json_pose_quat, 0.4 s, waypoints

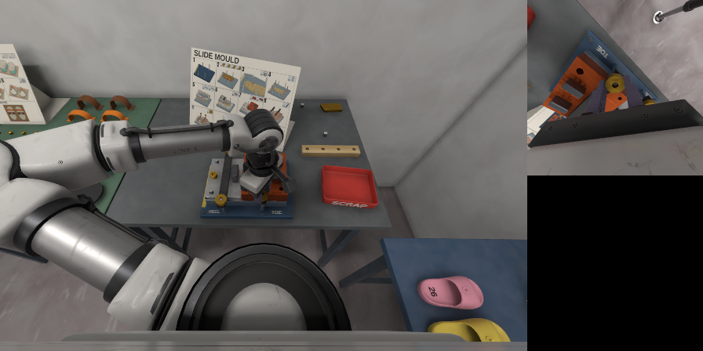R 536 4 111, 0 0 -100, -83 55 0, 31. Base. Head 0 54. Camera 243 0 604, 58 0 -81, 0 -100 0
{"arm": {"position": [0.536, 0.004, 0.111], "rotation": [0.000, 0.473, -0.881, -0.001], "gripper": 0.031}, "base": [0.000, 0.000, 0.000], "head": [0.001, 0.949]}

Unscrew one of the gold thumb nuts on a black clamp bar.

{"arm": {"position": [0.536, 0.004, 0.112], "rotation": [-0.006, 0.722, -0.692, -0.001], "gripper": 0.043}, "head": [-0.001, 0.948]}
